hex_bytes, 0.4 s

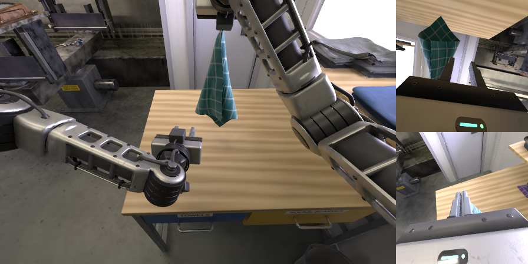R 60 102 474, 7 52 85, 100 0 -8, 2. L -39 340 333, 9 35 93, -100 -1 9, 36. Base. Head 0 46. Camera 1356, 0 72 70, 100 0 0

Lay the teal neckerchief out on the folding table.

82F6FD87B6868408EBFDC83A5458E368D67D770AD5800800800800800
